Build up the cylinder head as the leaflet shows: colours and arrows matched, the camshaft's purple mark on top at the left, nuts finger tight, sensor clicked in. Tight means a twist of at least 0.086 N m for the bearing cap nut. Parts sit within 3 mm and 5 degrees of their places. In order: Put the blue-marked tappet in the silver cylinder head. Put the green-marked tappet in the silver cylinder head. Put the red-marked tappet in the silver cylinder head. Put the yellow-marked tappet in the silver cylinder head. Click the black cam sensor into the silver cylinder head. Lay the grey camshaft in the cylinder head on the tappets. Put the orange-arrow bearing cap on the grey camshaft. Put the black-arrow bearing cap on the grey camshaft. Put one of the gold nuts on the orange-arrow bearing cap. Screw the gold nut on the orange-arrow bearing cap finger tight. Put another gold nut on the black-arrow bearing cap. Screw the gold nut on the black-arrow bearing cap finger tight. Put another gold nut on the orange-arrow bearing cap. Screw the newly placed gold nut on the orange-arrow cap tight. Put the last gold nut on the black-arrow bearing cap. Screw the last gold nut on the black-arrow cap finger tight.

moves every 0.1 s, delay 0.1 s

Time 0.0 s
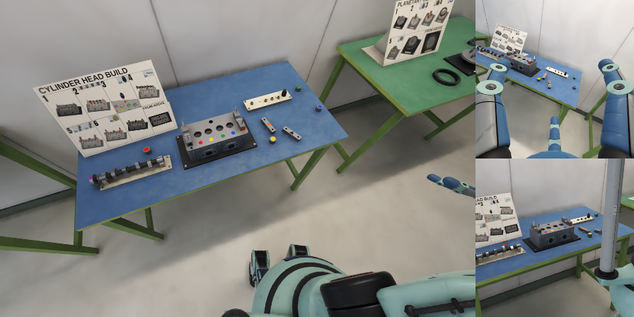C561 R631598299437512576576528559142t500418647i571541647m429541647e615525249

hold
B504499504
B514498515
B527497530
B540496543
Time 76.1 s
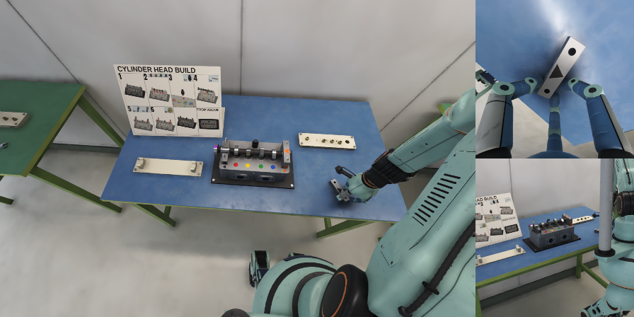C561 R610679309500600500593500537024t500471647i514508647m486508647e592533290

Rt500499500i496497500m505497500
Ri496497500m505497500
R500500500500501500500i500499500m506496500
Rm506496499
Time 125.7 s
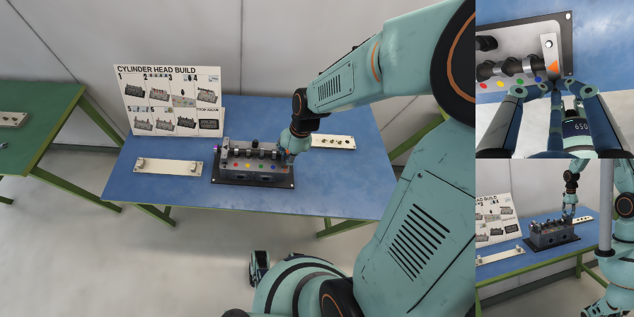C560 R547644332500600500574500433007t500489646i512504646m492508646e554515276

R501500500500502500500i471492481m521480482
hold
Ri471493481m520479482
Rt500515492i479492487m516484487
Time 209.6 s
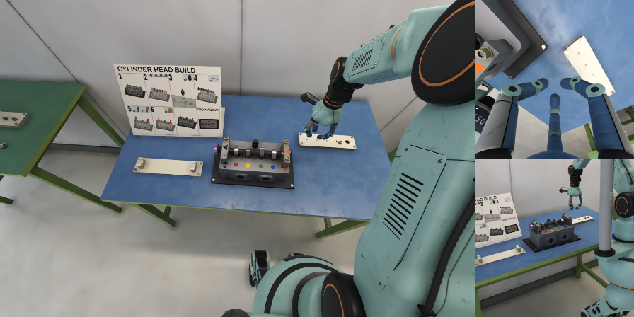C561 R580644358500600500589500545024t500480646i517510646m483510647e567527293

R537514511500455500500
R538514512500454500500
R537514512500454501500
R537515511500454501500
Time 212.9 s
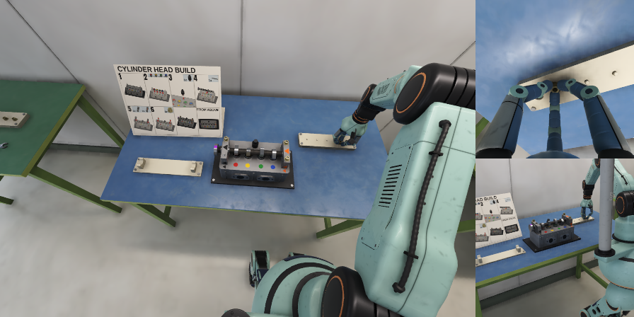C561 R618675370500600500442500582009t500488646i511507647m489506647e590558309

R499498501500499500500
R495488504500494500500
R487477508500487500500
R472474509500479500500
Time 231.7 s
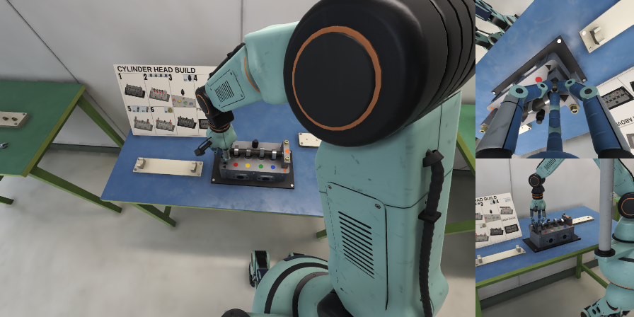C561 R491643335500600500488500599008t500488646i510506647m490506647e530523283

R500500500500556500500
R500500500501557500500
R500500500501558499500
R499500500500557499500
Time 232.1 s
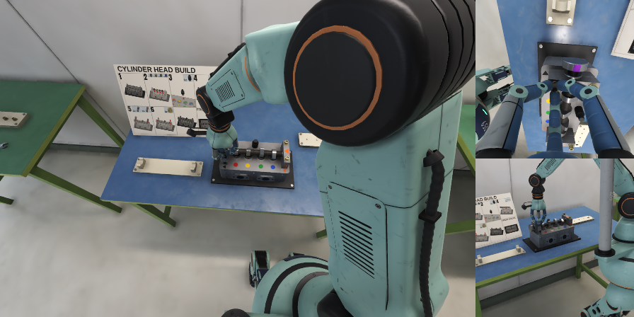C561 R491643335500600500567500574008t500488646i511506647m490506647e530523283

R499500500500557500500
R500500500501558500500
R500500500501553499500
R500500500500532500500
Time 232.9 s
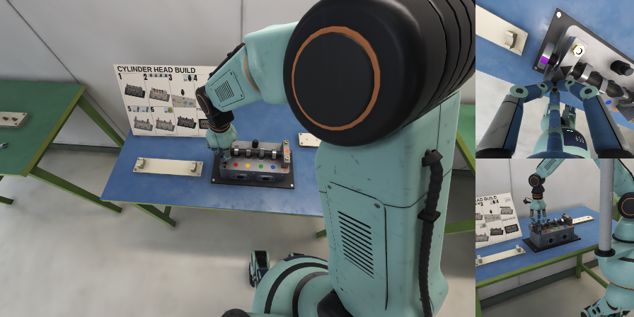C561 R491643335500600500599500489008t500488646i511506647m490506647e530523283

R500499500500492500500t500502499i497498499m503498499
R500499500500473500500t500499500i501500500m499501500
R500500500499453501500t500497500i503501500m498502500
R500500500499444501500t500495499i505502499m496503499
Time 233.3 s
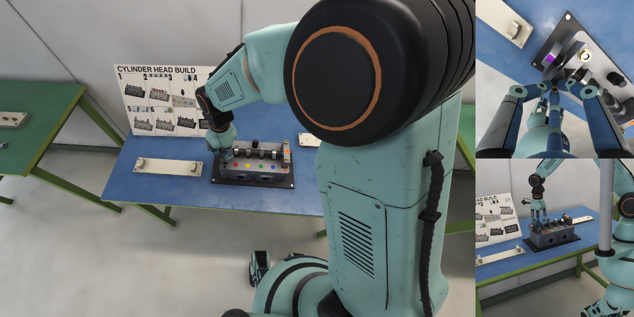C561 R491643335500600500598500518011t500486647i512507647m488506647e530523283

R500500500500442500500t500494499i505502499m495503499
R500500500500442500500t500497500m497502500
R500500500499442501500i501501500
R500500500499443501500
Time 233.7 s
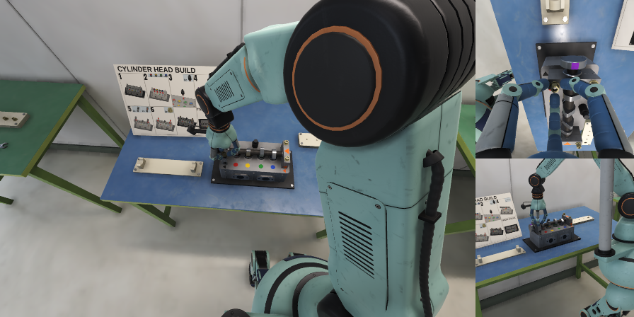C560 R491643335500600500540500592022t500481646i517509646m484509647e530523283

R500500500500442500500
R500500500500441500500
R500500500499442500500
R500500500499442500500
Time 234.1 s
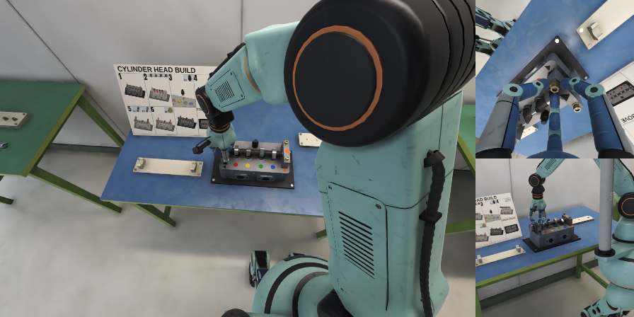C560 R491643335500600500454500589022t500481646i516509646m484509647e530523283

R500500500499443501500
R500500500499442501500
R500500500500442500500
R500500500500442500500
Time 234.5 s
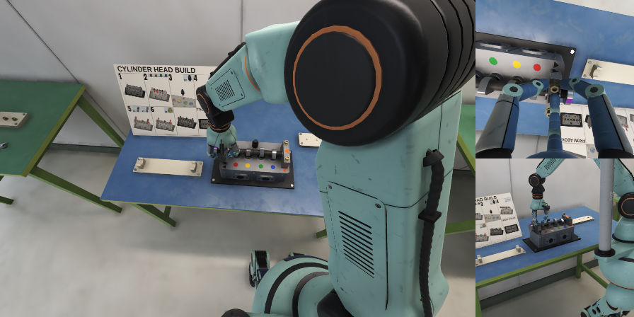C561 R491643335500600500405500533022t500481646i516509646m484509647e530523283

R500500500500443500500
R500500500499442501500
R500500500499442501500
R500500500500442500500
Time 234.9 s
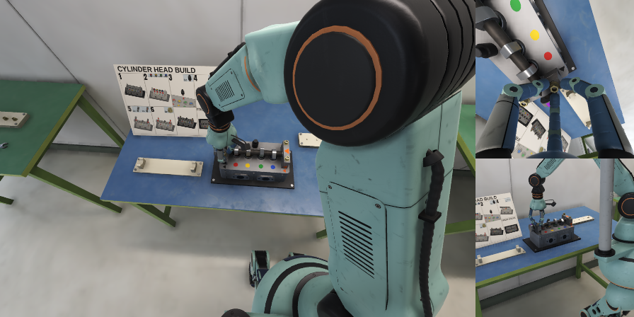C561 R491643335500600500421499439022t500481646i516509646m484509647e530523283

R500500500500443500500
R500500500500442500500
R500500500500442501500
R500500500499443501500
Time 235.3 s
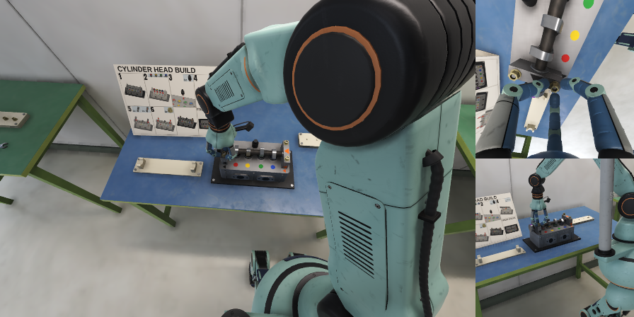C561 R491643335500600500485500401022t500481646i516509646m484509647e530523283

R500500500499447500500
R500500500500467500500
R500500500500488500500
R500500500500498500500
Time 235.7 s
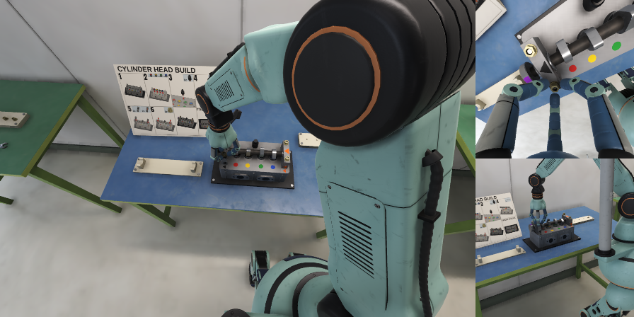C561 R491643335500600500545500411022t500481646i516509646m484509647e530523283

hold
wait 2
R500500500500501500500t500505500i496498500m505497499
R500500500500502500500
R500501500500506500500t500505500i496498500m505497500
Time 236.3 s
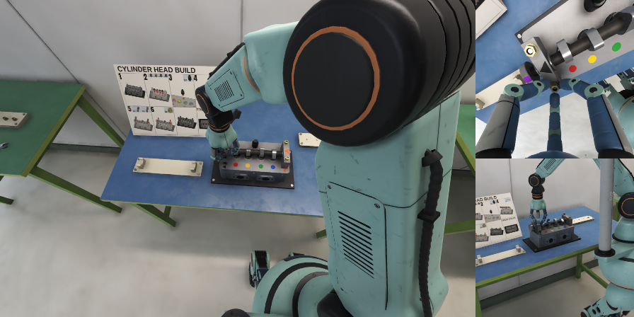C561 R491643335500600500545500411017t500484646i514509646m486508647e530523283

R500501500500514500500t500505500i496497500m504498500
R500500500500531500500t500503500i496497500m504498500
R500500500501548500500i497499498m503498498
R500500500501556499500t500505497i493497496m506495496
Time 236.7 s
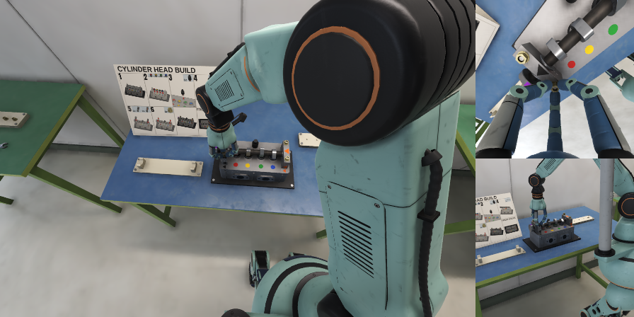C561 R491643335500600500501500400011t500487647i512507647m489507647e530523283

R500500499500557499500t500508495i489495493m510493493
R500500500500558500500
R500500500500557500500
R500500500500557499500t500508496
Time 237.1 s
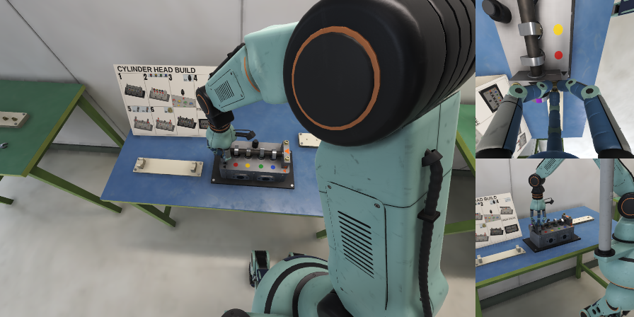C561 R491643335500600500425500434009t500487646i511506646m490505646e530524283

R500500500500558499500i491495495m510495495
R500499499501558499500
R500499499501557500500
R500500499500556500500
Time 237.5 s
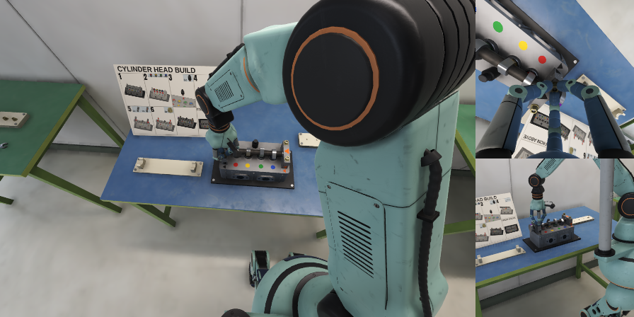C561 R491643335500600500400500503009t500487646i511506646m489506646e530524283

R500500500500558500500
R500500500500557499500
R500499499500557499500
R499500499501556500500
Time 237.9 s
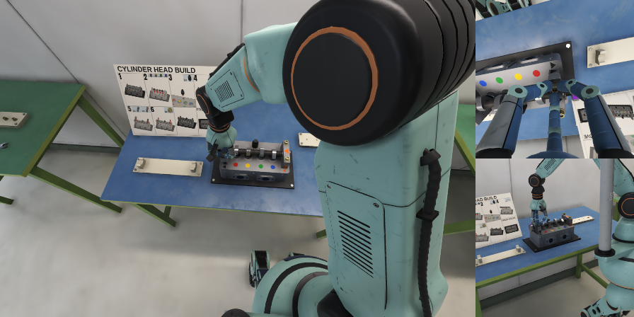C561 R491643335500600500438500578009t500488646i511507646m489506646e530524283

R499500500501557500500
R500499500500557500500
R500500500500558500500
R499500500501557499500
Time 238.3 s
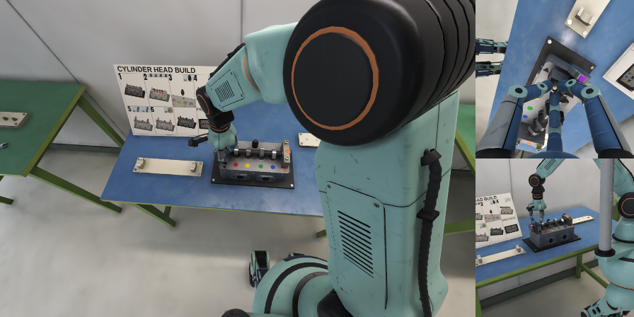C561 R491643335500600500530500595009t500488646i510507646m489506646e530524283

R499499500501556499500
R500500500501557500500i492494495
R500500500501557500500
R500499500500558500500
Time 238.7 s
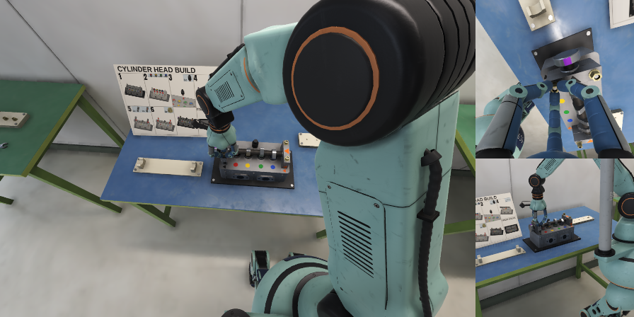C561 R491643335500600500587500550009t500488646i511506646m489506646e530524283

R499500500500554500500
R500500500500533499500
hold
R500500500500502500500
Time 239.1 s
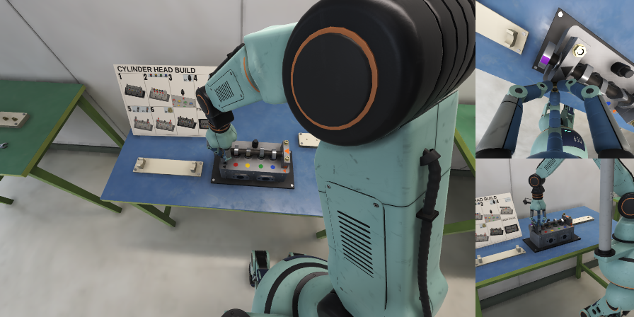C561 R491643335500600500600500490009t500488646i511506646m490506646e530524283

hold
Rt500506497i493496496m507495495
R500499500500497500500t500502499i498499499m503498499
R500499500500491500500t500499500i501501500m499501500
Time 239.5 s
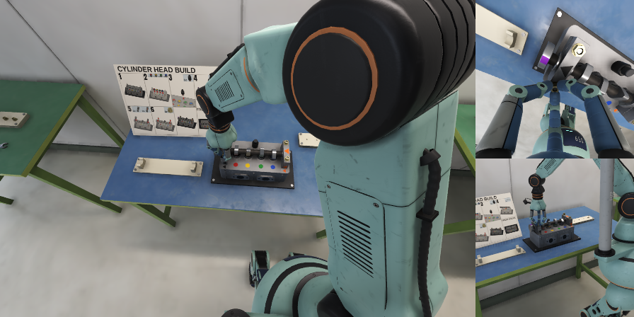C561 R491643335500600500600500490009t500488646i511507646m490506646e530524283

R500499500500473500500t500497500i503501500m497502500
R500500500500453501500t500496500i503501500m497502500
R500500500500444501500i503501500
R500500500500443500500i501501500m497502500
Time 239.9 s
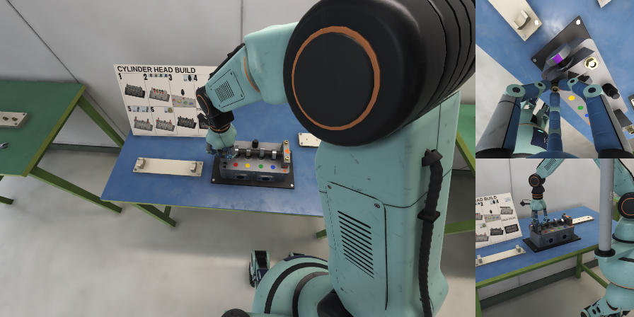C561 R491643335500600500587500550017t500484646i514508646m486508647e530523283

R500500500499443500500t500499500i501501500m498501500
R500500500499443500500t500499500
R500500500499443501500
R500500500499442501500t500499500
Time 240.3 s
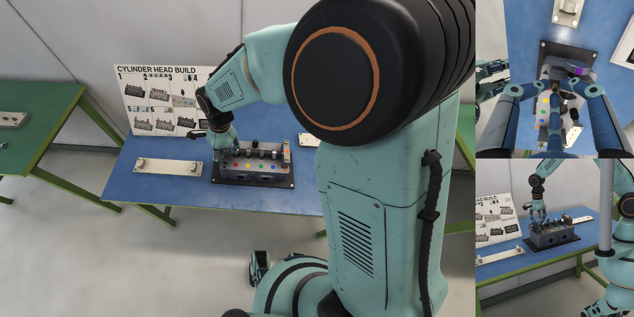C561 R491643335500600500518500598020t500482646i515509646m485509647e530523283

R500500500500443500500
R500500500500443500500
R500500500499442501500
R500500500499442501500
